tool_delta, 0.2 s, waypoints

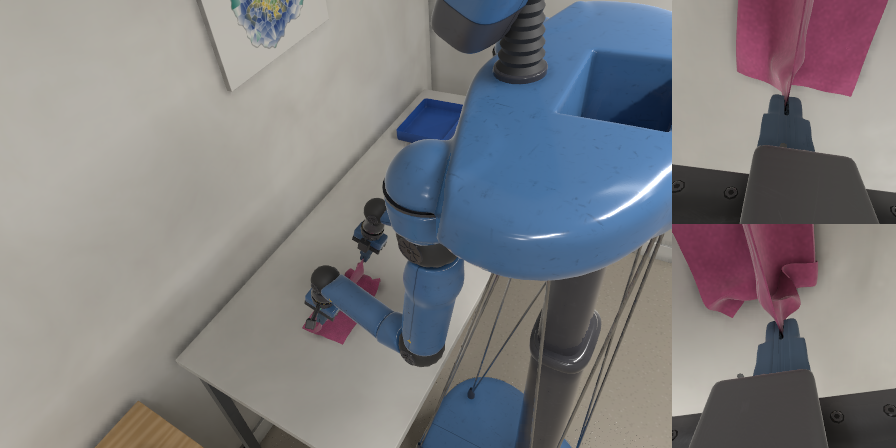R -99 1191 1113, -26 96 13, -79 -29 54, 2. L -235 1192 890, -22 96 19, 80 28 -53, 2. Base. Camera 2086, -11 68 73, 99 16 0

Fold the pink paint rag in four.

R500484513497504499498 L500518512503504500498 B500500500
